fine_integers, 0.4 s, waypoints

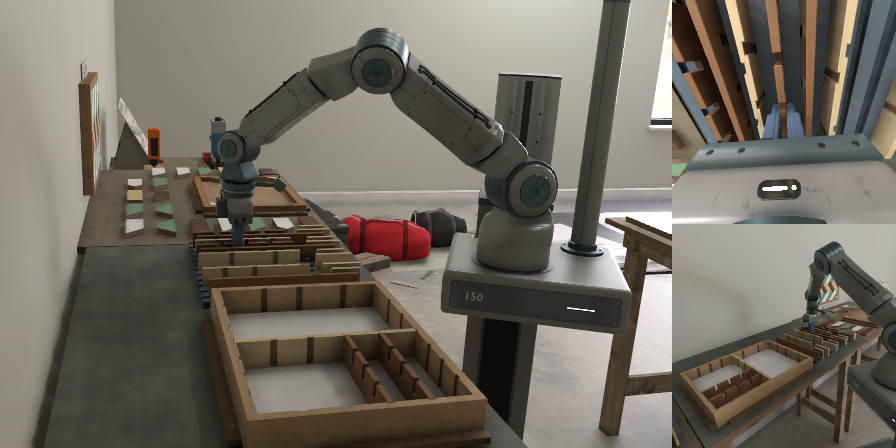R 123 -570 29, -1 -1 -100, 89 46 -1, 8. Base. Camera 1538 -55 502, -94 -20 -26, -22 97 5
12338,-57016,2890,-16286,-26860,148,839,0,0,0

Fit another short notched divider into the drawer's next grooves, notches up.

12509,-56879,7598,-16175,-26929,151,38,-1,0,3
